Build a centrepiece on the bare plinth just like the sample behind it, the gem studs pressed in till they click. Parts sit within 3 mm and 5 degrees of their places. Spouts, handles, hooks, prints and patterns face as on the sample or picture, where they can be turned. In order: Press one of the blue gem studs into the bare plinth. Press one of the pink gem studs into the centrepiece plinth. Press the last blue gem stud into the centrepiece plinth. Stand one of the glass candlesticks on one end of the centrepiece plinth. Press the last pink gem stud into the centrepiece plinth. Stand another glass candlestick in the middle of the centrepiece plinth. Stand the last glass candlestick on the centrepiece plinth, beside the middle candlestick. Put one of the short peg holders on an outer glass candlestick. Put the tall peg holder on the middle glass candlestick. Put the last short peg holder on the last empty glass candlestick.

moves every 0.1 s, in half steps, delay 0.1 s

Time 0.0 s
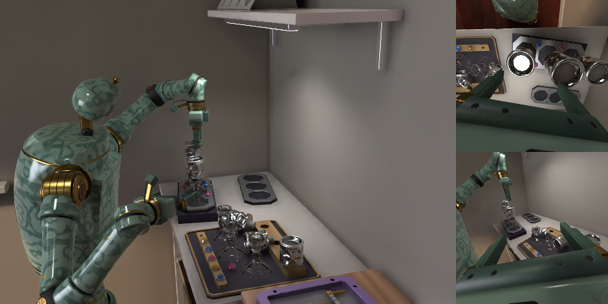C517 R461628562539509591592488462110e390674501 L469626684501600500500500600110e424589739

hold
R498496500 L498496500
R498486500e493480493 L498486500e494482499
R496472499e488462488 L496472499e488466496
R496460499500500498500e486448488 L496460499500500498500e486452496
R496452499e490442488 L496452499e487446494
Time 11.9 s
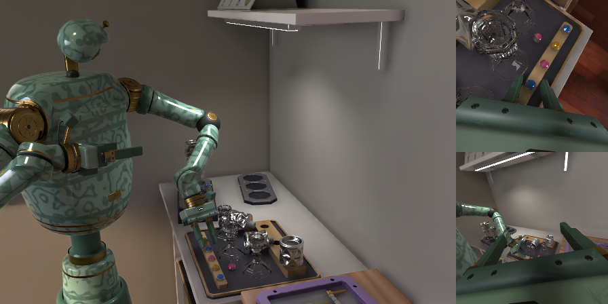C517 R439582525575509566566489426110e338617497 L481686594532583454418500442037e478608682

L499514502
hold
L500500500
L500500500500500500463
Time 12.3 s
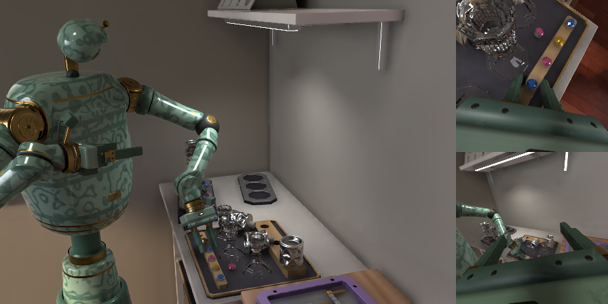C517 R439582525575509566566489426110e338617497 L481689595532583454418500442037e478609682

hold
hold
hold
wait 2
L499480502
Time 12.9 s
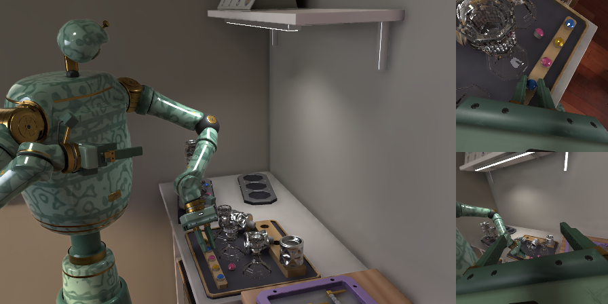C517 R439582525575509566566489426110e338617497 L481689595532583454418500442021e478609682

L501456504500498500500
L506426513500494500500
L510408525500490500500
L518404546500484500500
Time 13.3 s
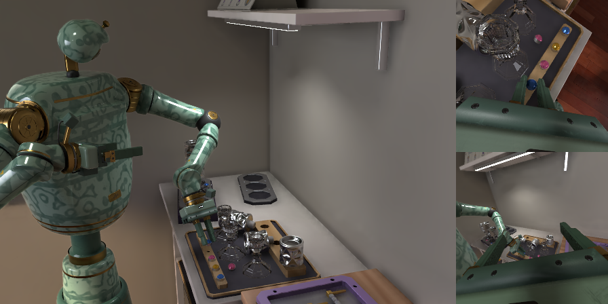C517 R439582525575509566566489426110e338617497 L482678596534583455420500440021e480602686

L526412564500478500500
L533424582500472500500
L538434592502470501500
L539444601502466501500
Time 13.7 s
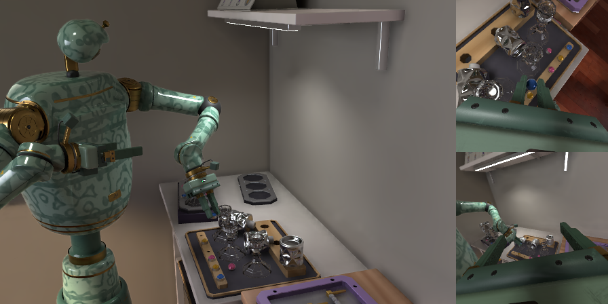C517 R439582525575509566566489426110e338617497 L487661610540583461431499428021e478591702

L539452605502464501500
L540462608501464498500
L542470610501464498500
L543480613500462500500
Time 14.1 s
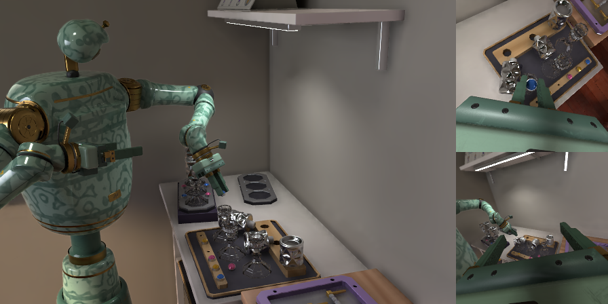C517 R439582525575509566566489426110e338617497 L495652632549583472450499413021e468585719

L541488612502460501500
L541498612502460501500
L540508614500462500500
L540514616501462498500
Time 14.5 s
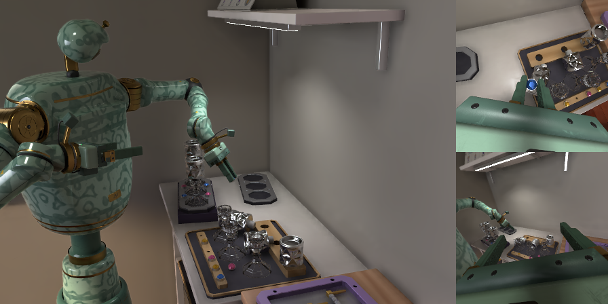C517 R439582525575509566566489426110e338617497 L503650652554583484473499404021e460582728

L538518613503462499500
L539520611502462501500
L539520611500462500500
L538518613501464498500
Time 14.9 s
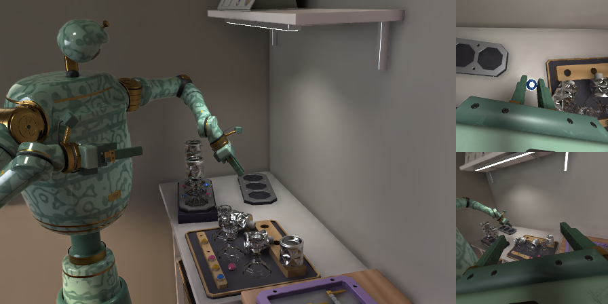C517 R439582525575509566566489426110e338617497 L512654679556583501503499400021e449579737

L537518613501464498500
L537518613500462500500
L537520613502462501500
L537520611502462501500
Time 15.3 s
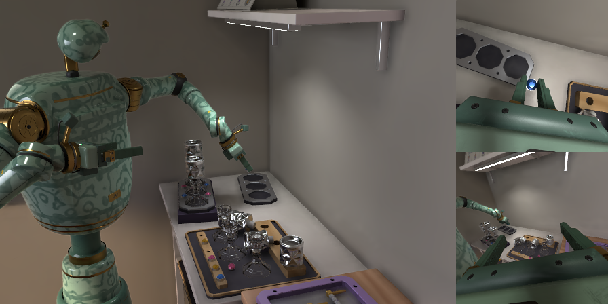C517 R438582525575509566566489426110e338617497 L519658699554583514526499404021e446578738

L535520610500462500500
L535518610501462498500
L535518610503464499500
L534522608502464501500
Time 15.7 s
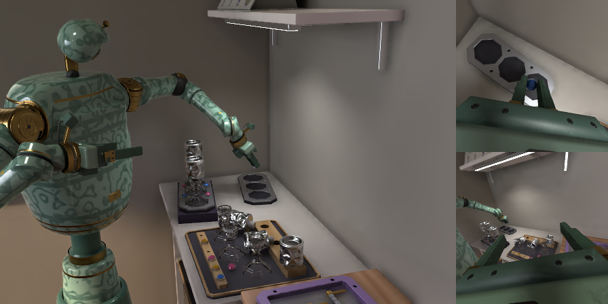C517 R439582525575509566566489426110e338617497 L528662725547583530554499416021e448579737

L532530601500466500500
L528546584501472498500e542520472
L520562564501478498500
L514566539503486499500
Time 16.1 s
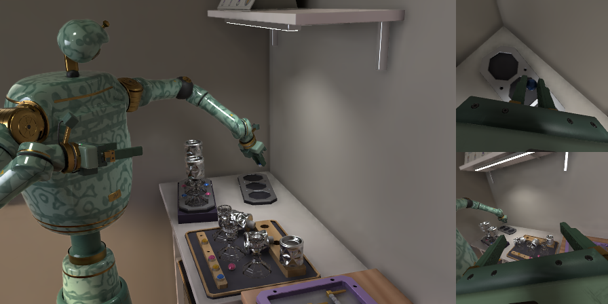C517 R439582525575509566566489426110e338617497 L534671745540583540572499430021e455583732

L503568520502492501500
L502552507
L500536500
L499518497
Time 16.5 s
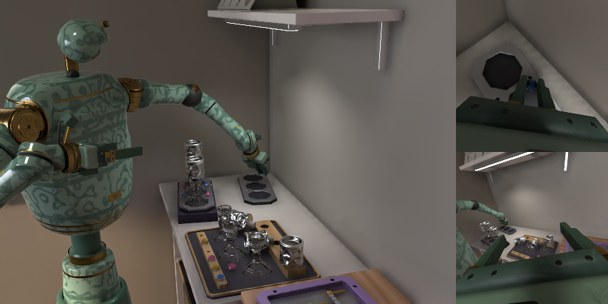C517 R439582525575509566566489426110e338617497 L535683750537583542575500434021e461589726

hold
hold
hold
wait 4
L507502511
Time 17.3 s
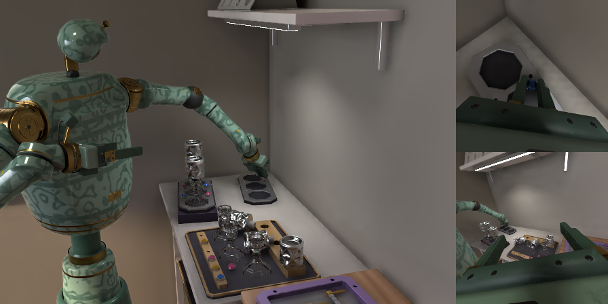C517 R439582525575509566566489426110e338617497 L535684749537583542575500434021e461590725

L514508522
L515514522
L511516517
L506514508
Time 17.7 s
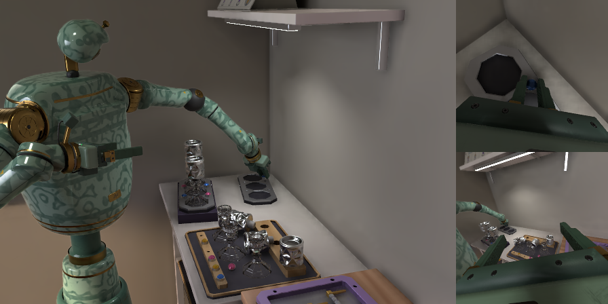C517 R439582525575509566566489426110e338617497 L538686753537583542575500434021e463593722

L501514504
L499514502
L501516503
L501520503
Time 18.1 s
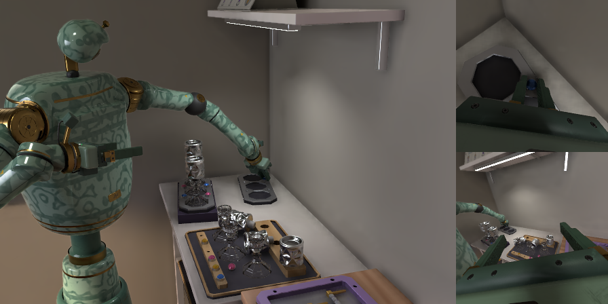C517 R439582525575509566566489426110e338617497 L538689753537583542575499434021e464596720

L501526503
L501528503
hold
hold
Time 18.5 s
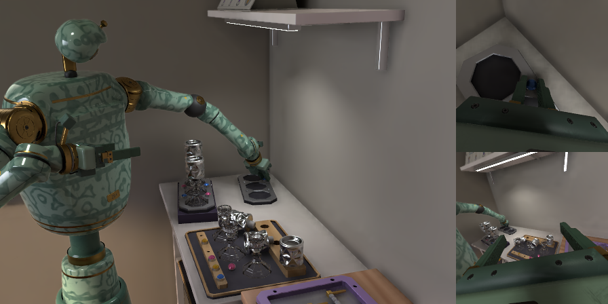C517 R438583524575509566566489426110e338617497 L538689753538582543575499434021e465597719

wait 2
L501516503
L499508502
L499500502
L499494502
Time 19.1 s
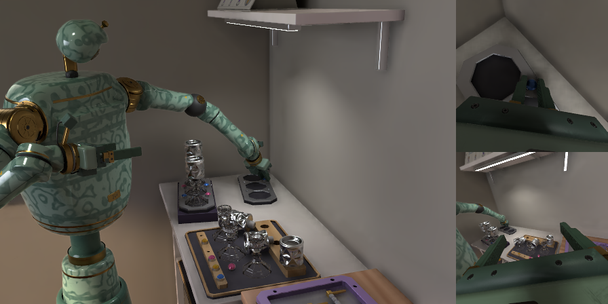C517 R438583524575509566566489426110e338617497 L538689753538582542575500434021e464596720

L499492502
hold
L498496499
hold
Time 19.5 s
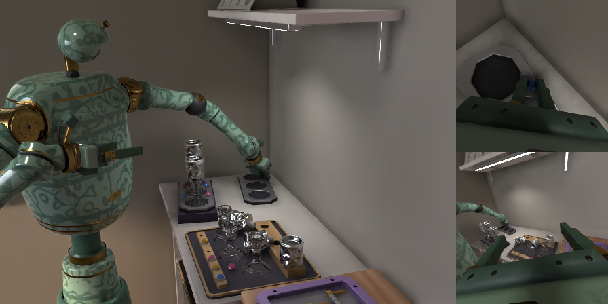C517 R439582525575509566566489426110e338617497 L538689754537583542575500434021e464595721

hold
L498502499
L498504499500500500512
L498504499
hold
